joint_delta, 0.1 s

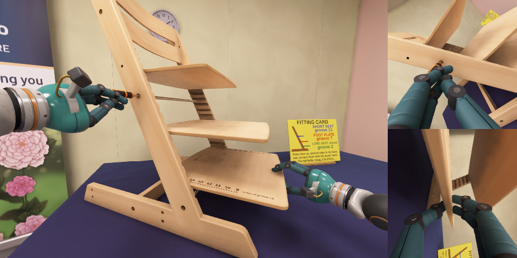R joints 47 52 -59 56 46 33 26, 685 -325 151, 89 45 2, -2 -2 100, 3, tips 0 -16 145, 12 5 145, -12 5 145. L joints 109 67 -125 120 141 57 2, 582 134 365, 89 -46 4, -25 -54 -80, 0, tips 0 -23 143, 12 -7 148, -12 -7 153. Torso joints 483. Base. Head -4 8. Camera 200 -8 361, 99 -7 -13, -7 -100 0

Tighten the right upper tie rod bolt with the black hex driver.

R501498498495499500502497t500530483i500477487m500477487 L499504501489492495509500t500491493i500495501m500499499 B500500500
